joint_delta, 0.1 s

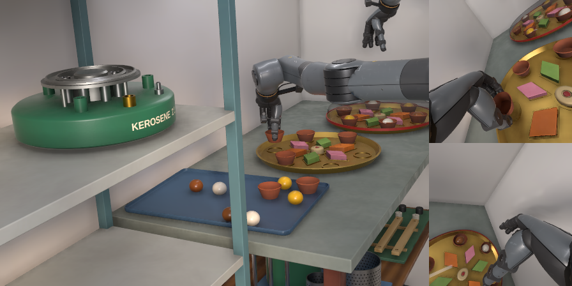R joints 68 79 -41 64 -118 83 -143, 657 -489 248, -1 1 -100, 77 -64 -2, 96, tips 17 -13 122, 29 106 123, 6 107 125, -18 107 121. L joints 82 25 -71 50 96 -51 -19, 744 -6 61, 1 0 -100, -57 82 0, 48, tips 17 -12 124, 26 -77 124, 6 -76 124, -13 -41 60. Torso joints 605. Base. Camera -270 1459 568, 62 -73 -29, -77 -63 -7

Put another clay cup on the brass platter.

R500500500499500500500500 L486488502484496509486485t500495500i500502500m500503499r500500501
